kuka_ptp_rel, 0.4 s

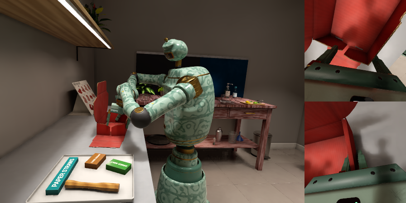R joints 106 34 -116 125 76 -89 132, 479 -131 36, 50 -3 -87, -7 -100 0, 17. L joints 71 29 -64 116 113 -138 43, 459 111 66, 18 1 -98, -98 -9 -18, 102. Torso joints 272. Base. Camera 384 1104 384, -12 -98 -17, -99 11 5

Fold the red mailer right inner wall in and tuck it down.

R: PTP_REL {A1 -0.03, A2 0.29, A3 -0.03, A4 0.28, A5 -0.28, A6 0.02, A7 0.06}
R: GRIP(0.1)
L: PTP_REL {A1 0.02, A2 0.03, A3 -0.03, A4 0.09, A5 0.02, A6 0.00, A7 0.07}
L: GRIP(101.7)
